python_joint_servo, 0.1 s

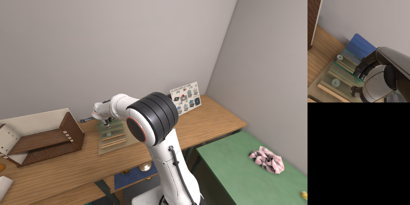R joints -28 18 105 -50 30 53, 663 263 181, 6 0 -100, 100 1 6, 24, tips 21 44 177, 34 89 178, 9 89 178, -14 57 94, -30 55 84. Torso joints 588. Base. Camera 24 127 791, 76 -28 -59, -35 -94 0
arm.servo_j([-0.485, 0.312, 1.830, -0.878, 0.530, 0.930])
arm.gripper.move(0.024)
arm.move_thumb(0.021, 0.044, 0.177)
arm.move_index(0.034, 0.089, 0.178)
arm.move_middle(0.009, 0.089, 0.178)
arm.move_ring(-0.014, 0.057, 0.094)
arm.move_little(-0.030, 0.055, 0.084)
torso.move(0.588)
base.move(0.000, 0.000, 0.000)

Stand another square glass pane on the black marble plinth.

arm.servo_j([-0.486, 0.312, 1.831, -0.881, 0.529, 0.935])
arm.gripper.move(0.022)
arm.move_thumb(0.021, 0.046, 0.177)
arm.move_index(0.034, 0.086, 0.178)
arm.move_middle(0.009, 0.086, 0.178)
arm.move_little(-0.029, 0.055, 0.085)
base.move(0.000, 0.000, -0.001)
